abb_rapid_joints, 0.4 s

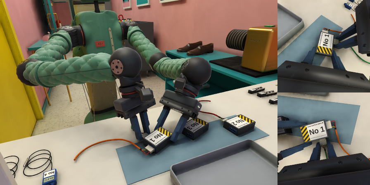R joints 80 30 -68 66 -111 87 -158, 1047 -230 19, 25 6 -97, 18 -98 -1, 21. L joints 71 -7 -30 38 61 -78 128, 1082 -172 19, 15 -67 -73, -98 -22 0, 50. Torso joints 430. Camera 1402 -429 343, -80 43 -42, 50 86 -5
T_ROB_R: MoveAbsJ [79.6,29.7,-68.1,66.4,-111.1,86.7,-157.6], vmax, fine, tool0;
T_ROB_R: g_MoveTo 20.9;
T_ROB_L: MoveAbsJ [71.5,-7.0,-29.9,38.2,60.7,-77.8,128.2], vmax, fine, tool0;
T_ROB_L: g_MoveTo 49.7;
Set_torso [429.5];

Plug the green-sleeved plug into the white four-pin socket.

T_ROB_R: MoveAbsJ [79.6,29.1,-68.0,65.2,-111.6,85.2,-157.9], vmax, fine, tool0;
T_ROB_R: g_MoveTo 0.0;
T_ROB_L: MoveAbsJ [71.8,-7.3,-29.6,37.4,62.1,-79.7,125.7], vmax, fine, tool0;
T_ROB_L: g_MoveTo 39.7;
